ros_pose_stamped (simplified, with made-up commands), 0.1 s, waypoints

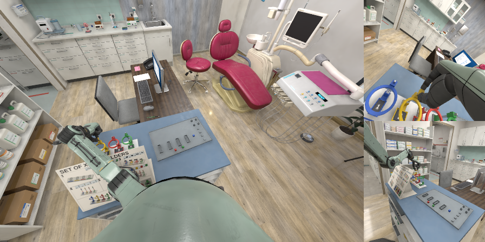R 539 567 182, 4 2 -100, 97 25 4, 2, tips 20 41 149, 22 70 150, 8 54 78, -14 51 69. Base. Camera 107 3 895, 64 2 -77, 3 -100 0
pose: {position: {x: 0.5394, y: 0.5668, z: 0.1816}, orientation: {x: 0.612, y: 0.790, z: 0.019, w: 0.011}}
gripper: {position: 0.0017}
thumb: {thumb_x: 0.0196, thumb_y: 0.0408, thumb_z: 0.1485}
index: {index_x: 0.0216, index_y: 0.0697, index_z: 0.1501}
middle: {middle_x: 0.0084, middle_y: 0.0536, middle_z: 0.0778}
ring: {ring_x: -0.0136, ring_y: 0.0505, ring_z: 0.0691}
base: {forward: 0.0000, left: 0.0000, turn_left: 0.000}

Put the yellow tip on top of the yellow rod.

pose: {position: {x: 0.5416, y: 0.5659, z: 0.1765}, orientation: {x: 0.612, y: 0.790, z: 0.022, w: 0.003}}
gripper: {position: 0.0008}
thumb: {thumb_x: 0.0205, thumb_y: 0.0518, thumb_z: 0.1455}
index: {index_x: 0.0230, index_y: 0.0587, index_z: 0.1466}
middle: {middle_x: 0.0084, middle_y: 0.0536, middle_z: 0.0768}
ring: {ring_x: -0.0136, ring_y: 0.0510, ring_z: 0.0686}
